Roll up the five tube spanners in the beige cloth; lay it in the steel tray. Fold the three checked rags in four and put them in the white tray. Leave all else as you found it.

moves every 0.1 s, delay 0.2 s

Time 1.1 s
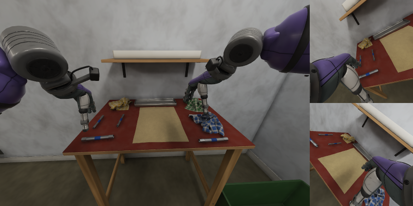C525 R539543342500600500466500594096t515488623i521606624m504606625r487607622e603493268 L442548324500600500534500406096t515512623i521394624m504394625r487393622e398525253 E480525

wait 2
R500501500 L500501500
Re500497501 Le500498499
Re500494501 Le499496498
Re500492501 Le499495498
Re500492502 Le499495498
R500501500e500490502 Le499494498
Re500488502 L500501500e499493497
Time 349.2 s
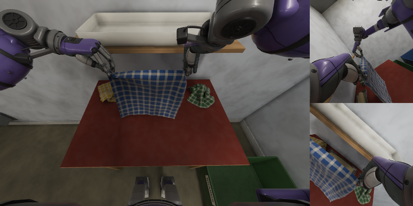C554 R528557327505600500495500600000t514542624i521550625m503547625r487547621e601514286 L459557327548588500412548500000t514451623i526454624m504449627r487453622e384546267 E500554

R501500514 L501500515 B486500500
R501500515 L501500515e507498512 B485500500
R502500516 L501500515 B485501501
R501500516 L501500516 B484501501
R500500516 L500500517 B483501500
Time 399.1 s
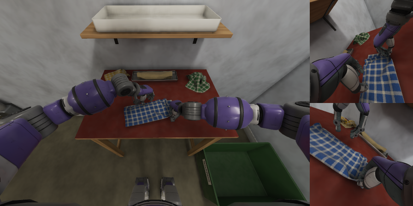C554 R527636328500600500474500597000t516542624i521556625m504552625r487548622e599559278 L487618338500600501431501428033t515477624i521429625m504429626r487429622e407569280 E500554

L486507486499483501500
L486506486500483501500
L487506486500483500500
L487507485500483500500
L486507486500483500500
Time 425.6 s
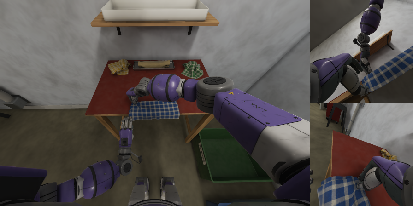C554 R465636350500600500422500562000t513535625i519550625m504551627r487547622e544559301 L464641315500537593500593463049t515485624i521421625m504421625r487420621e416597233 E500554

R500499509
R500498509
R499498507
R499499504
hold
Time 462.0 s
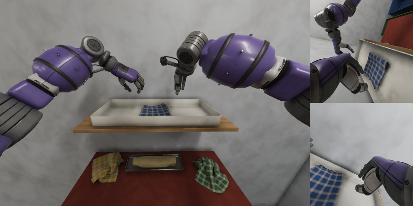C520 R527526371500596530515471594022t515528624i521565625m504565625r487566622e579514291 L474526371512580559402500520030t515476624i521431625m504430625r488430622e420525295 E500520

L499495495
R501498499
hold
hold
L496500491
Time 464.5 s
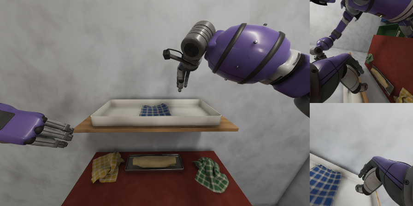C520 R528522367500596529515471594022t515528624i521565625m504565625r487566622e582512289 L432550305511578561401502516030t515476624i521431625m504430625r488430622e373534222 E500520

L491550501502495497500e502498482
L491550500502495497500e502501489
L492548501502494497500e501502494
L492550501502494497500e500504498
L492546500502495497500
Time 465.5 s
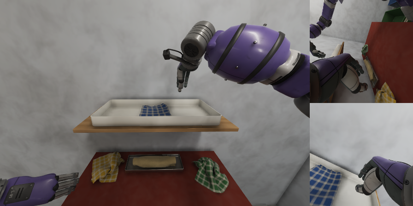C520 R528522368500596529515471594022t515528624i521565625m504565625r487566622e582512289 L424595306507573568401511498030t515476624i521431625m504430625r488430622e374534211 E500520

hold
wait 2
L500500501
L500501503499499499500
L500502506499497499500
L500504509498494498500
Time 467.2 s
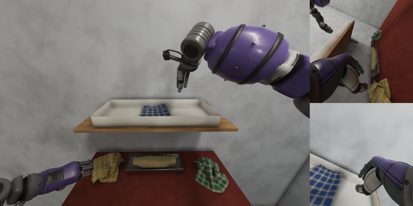C520 R528523368500596529515471594022t515528624i521565625m504565625r487566622e582512289 L426605322500579561414531460030t515476624i521431625m504430625r488430622e372539227 E500520

L499517513498480484500e502522507
L495518510498479483500e503526502
L490520507498476482500e504529498
L486522505498474482500e504528495
L484519502499478485500e504523494
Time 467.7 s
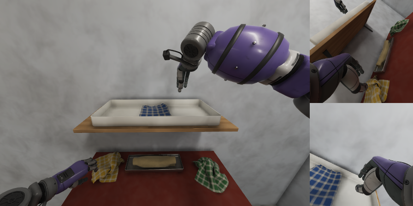C520 R528523368500596529515471594022t515528624i521565625m504565625r487566622e582512289 L427614329502582557444548433030t515476624i521431625m504430625r488430622e373549232 E500520

L484516499500481488500e503518492
L483516496499482489500e504517492
L484512495500485491500e503513491
L486510495500488493500e503510492
L489509495500491495500e502507494
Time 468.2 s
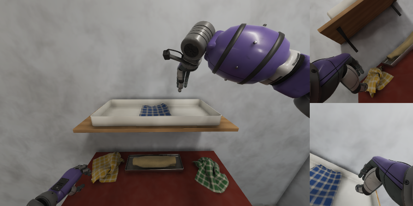C520 R528522368500596529515471594022t515528624i521565625m504565625r487566622e582512289 L418623329502583556486556418030t515476624i521431625m504430625r488430622e375560229 E500520

L492504498500494497500e502505497
L497504498500497499500
hold
hold
hold
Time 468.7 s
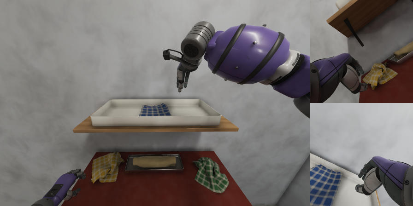C520 R528523368500596529515471594022t515528624i521565625m504565625r487566622e582512289 L414626327500582557500557418030t515476624i521431625m504430625r488430622e376564226 E500520

hold
E500510
E500535
E500566
E500587
E500589
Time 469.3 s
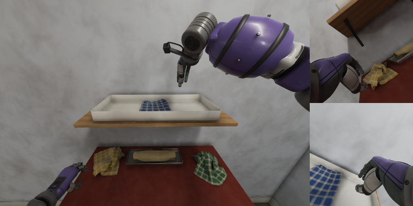C524 R528521368500596529515471594022t515528624i521565625m504565625r487566622e582510289 L414624328500582557499557418030t515476624i521431625m504430625r488430622e376562226 E500524

E500568
hold
hold
hold
hold
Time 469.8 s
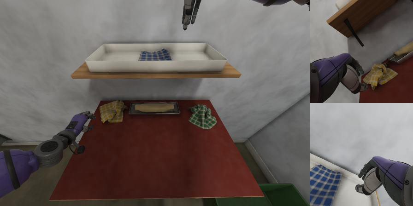C545 R528512371500596529515471594022t515528624i521565625m504565625r487566622e582502292 L414616331500582557499557418030t515476624i521431625m504430625r488430622e376554230 E500545

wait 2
Lr500501500
L501503502501497499500t500498500m500501500
L503506503502494498500t500492498i500504499m500503499
L506510504504490497500t500499500i500501500m500501500
L507513506505487497500t501492498i500505499m500503499
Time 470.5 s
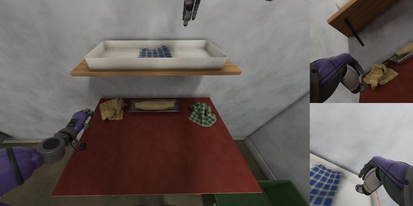C546 R528512371500596529515471594022t515528624i521565625m504565625r487566622e582502293 L414616332500582557501557418030t515476624i521431625m504430625r488431622e377554230 E500546

L508515506506486496500t500503501i500499500m500500501
L508514507507486496500t500497500i500502500m500501500
L508514506506486496500t499505502i500498501m500499501
L509514506506486496500t500503501
L509514506506485496500
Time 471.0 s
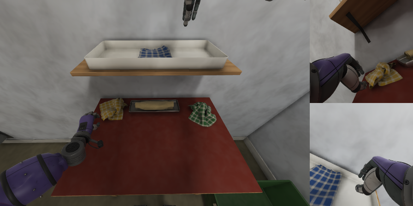C546 R528512371500596529515471594022t515528624i521565625m504565625r487566622e582502293 L418623335491576564524564427023t515471624i521434625m504433625r488431622e386574228 E500546

L508515507506485496500e532531506
L508515507506486496500
L508513508506487496500
L505512509505489496500
R500500500 L500510511503492497500
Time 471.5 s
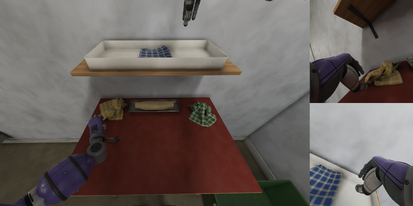C546 R528512371500596529515471594022t515528624i521565625m504565625r487566622e582502293 L421629338480571568544568442027t515474625i521432625m504432626r488431622e403591230 E500546

L494507515502495499500
L490505517
L489503515
L492502510
L496501505
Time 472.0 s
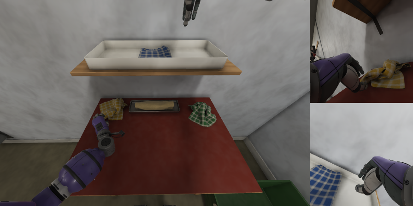C546 R528512371500596529515471594022t515528624i521565625m504565625r487566622e582502293 L420634346474568569553570452027t515474625i521432625m504432626r488431622e413597236 E500546

L499500502
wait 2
L499500501t500494500i500505500m500506500r500505500
L499500502
L498500502i500505500m500506500r500505500
L499500502t500495500i500505500m500506500r500505500
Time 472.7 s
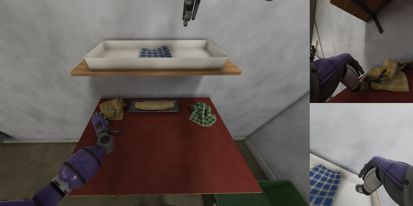C546 R528512371500596529515471594022t515528624i521565625m504565625r487566622e582502293 L418634348474568569553569452025t515473625i521433625m504433626r488432622e413597238 E500546

L499500501t500495500i500505500m500506500r500505500
Lt500495500i500505500m500506500r500505500
Lt500495500i500506500m500506500r500506500
Lt500495500i500506500m500506500r500505500
Lt500495500i500506500m500506500r500506500
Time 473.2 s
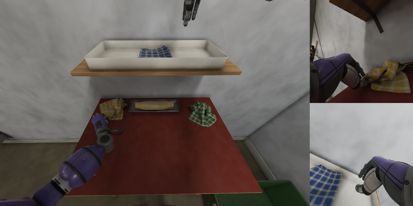C546 R528512371500596529515471594022t515528624i521565625m504565625r487566622e582502293 L417634349474568569553569452007t515465625i521442626m504443626r488440622e413597238 E500546

Lt500494499i500507499m500507499r500506500
Lt500493499i500508498r500506500
Lt500493499i500506498m500503499r500506500
Lt501487496i499508497m501504498
Lt502479492i499512495m501507496
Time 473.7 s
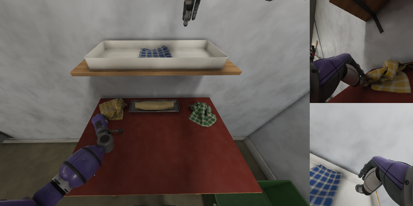C546 R528512371500596529515471594022t515528624i521565625m504565625r487566622e582502293 L417634349474568569553569452000t515462625i521446626m503450626r488448622e413597238 E500546

Lt503474489i498516494m501509495
hold
hold
L500499500t504474489i500516493
L502496498500502500500
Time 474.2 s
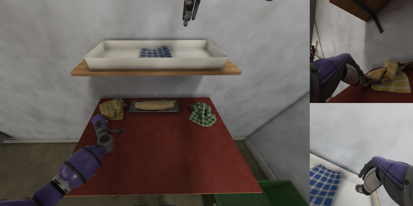C546 R528512371500596529515471594022t515528624i521565625m504565625r487566622e582502293 L417634349474568569553569452000t514461625i519447626m503451626r488453622e413597238 E500546

L503491495499504501500
L506485492498506503500
L508481490498508504500
L509480489498509504500e478486491
L508480489498509504500
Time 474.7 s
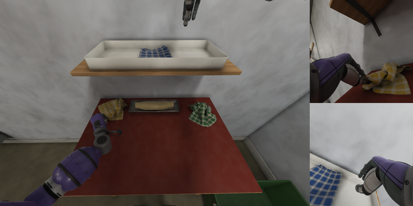C546 R528512371500596529515471594022t515528624i521565625m504565625r487566622e582502293 L419630347477568569548570447000t515461625i522447626m503451626r488453622e409595236 E500546

L507483491498508503500
L506488494499506502500
L504494497
hold
L500500500
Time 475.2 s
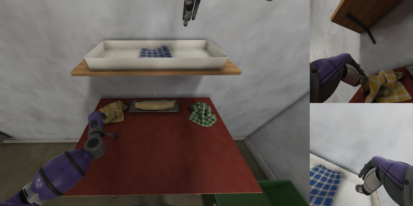C546 R528512371500596529515471594022t515528624i521565625m504565625r487566622e582502293 L423621342482569570537571439000t515461625i522447626m503451626r488453622e400589232 E500546

hold
L500499499
L500492498498503501500
L501483497495505503500
L502473495492508504500
L503466494490511505500
L505462493490512505500e467457508
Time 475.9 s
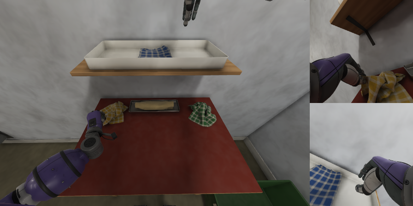C546 R528512371500596529515471594022t515528624i521565625m504565625r487566622e582502293 L424618341484571568533569436000t515461625i522447626m503451626r488453622e397586232 E500546

L506461493490512504500
L508460494490512503500
L509461495491511501500
L510458496492511499500
L510461497492510499500
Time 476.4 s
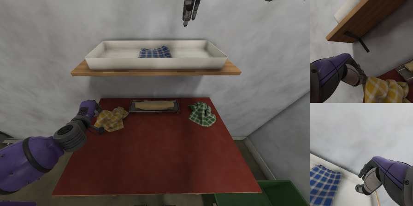C546 R528512372500596529515471594022t515528624i521565625m504565625r487566622e582502293 L427600338490581558513558420000t515460625i522448626m503451626r488453622e382566236 E500546

L508468497494509499500
L506477498496506499500
L503487499
L501495499499501500500
hold
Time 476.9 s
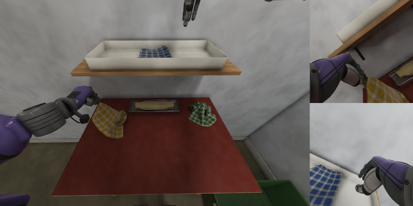C546 R528512372500596529515471594022t515528624i521565625m504565625r487566622e582502293 L431582336500587549500549413000t514460625i522448626m503451626r488453622e375548239 E500546

L500500500
hold
B498500500
B490500500
B479500500
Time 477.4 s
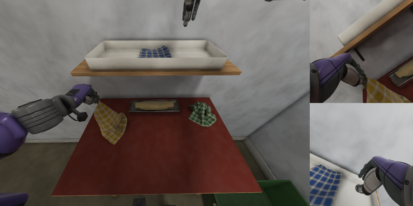C546 R528512372500596529515471594022t515528624i521565625m504565625r487566622e582502293 L432580335500588548499548412000t514460625i522448626m503451626r488453622e375547239 E500546

B466500500
B455500500
B446500500
B440500500
B434500500
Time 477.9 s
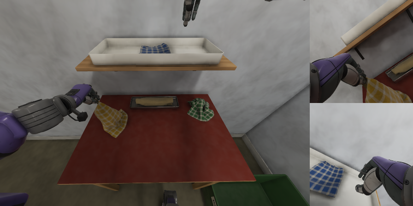C546 R528512372500596529515471595022t515528624i521565625m504565625r487566622e582502292 L432581335500588548499548412000t514460625i522448626m503451626r488453622e375547239 E500546

B432500500
B432500500
B436500501
B439500501
B447500500
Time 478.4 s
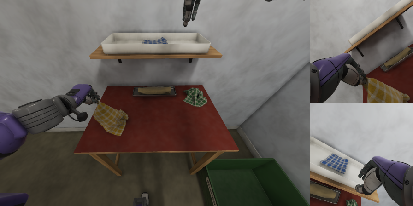C546 R528512372500596529515471594022t515528624i521565625m504565625r487566622e582502290 L432580335500588548499548412000t514460625i522448626m503451626r488453622e375547236 E500546

B456500500
B466500500
B478500500
B489500500
hold
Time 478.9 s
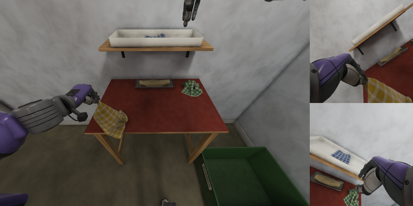C546 R528512372500596530515471594022t515528624i521565625m504565625r487566622e582502292 L432580335500588548499548412000t514460625i522448626m503451626r488453622e375547239 E500546

hold
hold
hold
hold
hold
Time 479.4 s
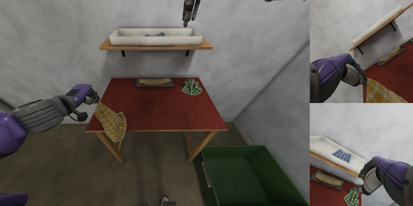C546 R528512372500596529515471594022t515528624i521565625m504565625r487566622e582502292 L432581335500588548499548412000t514460625i522448626m503451626r488453622e375547239 E500546

hold
hold
hold
hold
R504506497500499501500t500497500i500503500m500503500r500503500 L503496502
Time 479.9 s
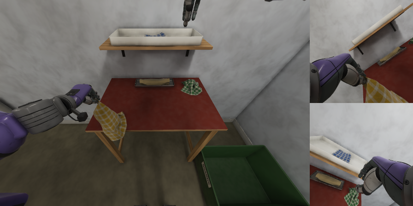C546 R528512372500596529515471594022t515528624i521565625m504565625r487566622e582502293 L432581335500588548499548412000t514460625i522448626m503451626r488453622e375547239 E500546

R508512495501497502500 L506490504
R514519492501495503500 L510484507499500500500
R517523489502494503500 L513480509
R518526487502494504500 L514479509499500500500
R518526487501493504500 L514478509499500500500
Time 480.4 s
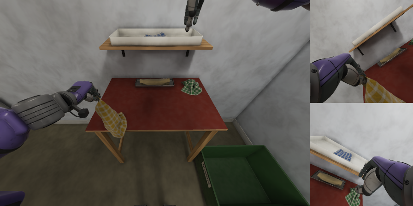C546 R531517370497595530512470595027t515525624i521568625m504568625r487569622e588506291 L434577337500588547499547412000t514460625i522448626m503451626r488453622e377550242 E500546

R519527487501493504500 L514477510499500500500
R518526487501493504500 L514478510499500500500
R518527487501493504500e528518474 L514478509499500500500
R518526488501494505500e525516473 L514478509499500500500
R515528489500495506500e521516475 L514478509499500500500
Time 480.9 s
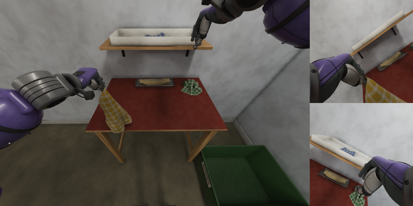C546 R540530363487594533503468595028t515525624i521568625m504568625r487569622e604517281 L441565342500589546499546411000t514460625i522448626m503451626r488453622e383557255 E500546

R512529490499495507500 L515478509
R508532492498496509500 L516479508499500500500
R505532494497497511500 L517480507
R503534495496498513500 L518480506
R502534495496498513500 L519481505
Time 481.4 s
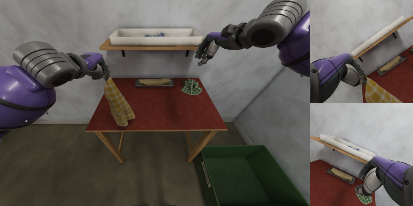C546 R547545357473591531498468595028t515525624i521568625m504568625r487569622e614526268 L449554346500590544499544410000t514460625i522448626m503451626r488453622e391558270 E500546

R502533495496498513500 L520482505
R502533495495498513500 L520483504
R502535494495498513500 L521482504
R502534495496498512500 L520482504
R502535495496498513500 L520482504
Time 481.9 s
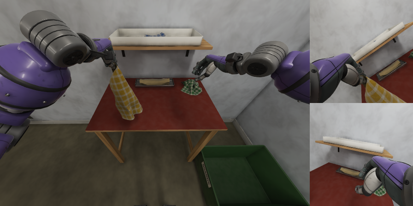C546 R547563354451584523501475597028t515525624i521568625m504568625r487569622e618533261 L459544349500590544499544410000t514460625i522448626m503451626r488453622e401556283 E500546

R502534495496498513500e501506496 L520483504
R502535494495497513500e500507498 L521482504
R501534494495497512500 L521482504
R501536495495498512500 L521482504
R501534495496499512500 L520483504e518483513
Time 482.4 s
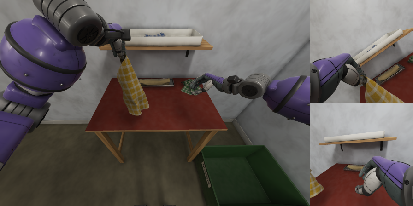C546 R547580351433572514502483598028t515525624i521568625m504568625r487569622e619538258 L470535351500590544499544410000t514460625i522448626m503451626r488453622e412550293 E500546

R502528496497499511500 L516485503
R501520496498499508500 L511489502
R500510498499499504500 L506495501
R499503499 L502498501
R500500500
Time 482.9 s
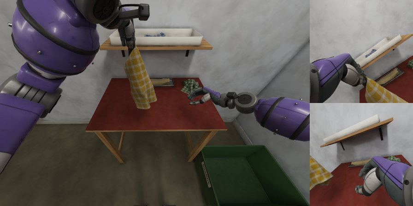C546 R547595349420559508502490599028t515525624i521568625m504568625r487569622e617550256 L479527353500590544499544410000t514460625i522448626m503451626r488453622e421543300 E500546

hold
hold
hold
hold
L500500501
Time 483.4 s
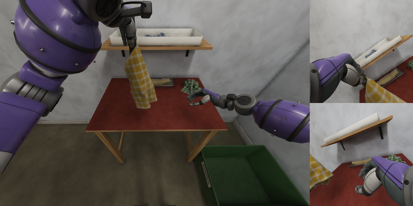C546 R547596348419558507501490599028t515525624i521568625m504568625r487569622e617552256 L479527353500590544499544410000t514460625i522448626m503451626r488453622e422542300 E500546

hold
hold
hold
hold
hold
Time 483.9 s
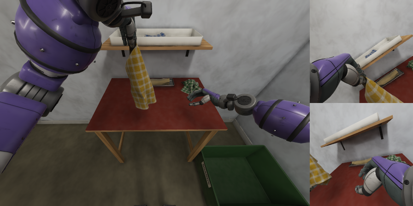C546 R547596348419558507501490599028t515525624i521568625m504568625r487569622e617552256 L479527353500590544499544410000t514460625i522448626m503451626r488453622e422542300 E500546

hold
hold
hold
hold
hold
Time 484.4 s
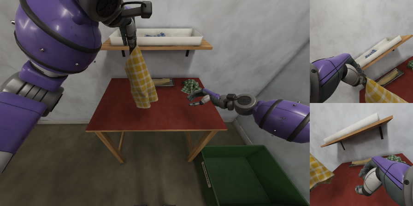C546 R547596348419558507501490599028t515525624i521568625m504568625r487569622e617552256 L479527353500590544499544410000t514460625i522448626m503451626r488453622e422542300 E500546

hold
hold
hold
hold
hold
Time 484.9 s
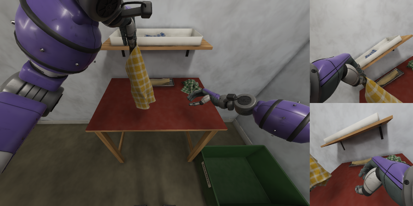C546 R547596348419558507501490599028t515525624i521568625m504568625r487569622e617552256 L479527353500590544499544410000t514460625i522448626m503451626r488453622e422542300 E500546

hold
hold
hold
hold
hold
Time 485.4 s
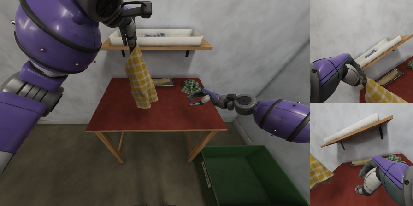C546 R547596348419558507501490599028t515525624i521568625m504568625r487569622e617552256 L479527353500590544499544410000t514460625i522448626m503451626r488453622e422542300 E500546

hold
hold
hold
hold
hold
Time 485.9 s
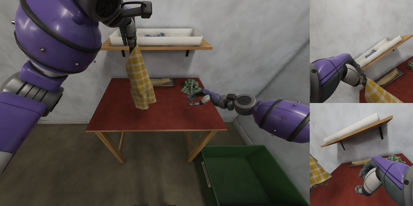C546 R547596348419558507501490599028t515525624i521568625m504568625r487569622e617552256 L479527353500590544499544410000t514460625i522448626m503451626r488453622e422542300 E500546

hold
hold
hold
hold
hold
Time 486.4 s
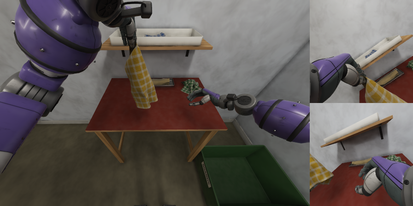C546 R547596348419558507501490599028t515525624i521568625m504568625r487569622e617552256 L479527353500590544499544410000t514460625i522448626m503451626r488453622e422542300 E500546

hold
hold
hold
hold
hold
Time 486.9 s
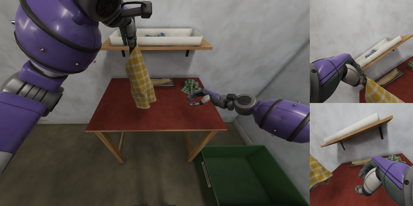C546 R547596348419558507501490599028t515525624i521568625m504568625r487569622e617552256 L479527353500590544499544410000t514460625i522448626m503451626r488453622e422542300 E500546

hold
hold
hold
hold
hold
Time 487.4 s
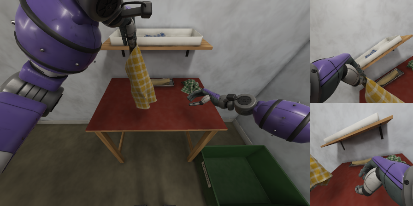C546 R547596348419558507501490599028t515525624i521568625m504568625r487569622e617552256 L479527353500590544499544410000t514460625i522448626m503451626r488453622e422542300 E500546

hold
hold
hold
hold
L501501501500498500500
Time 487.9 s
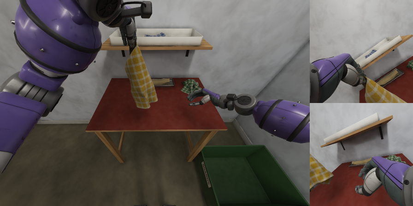C546 R547596348419558507501490599028t515525624i521568625m504568625r487569622e617552256 L479527353500590544499544410000t514460625i522448626m503451626r488453622e422542300 E500546

L502501502500496500500
L504501504500493500500
L505502505500491500500
L506502506500490500500
L506501506501490501500
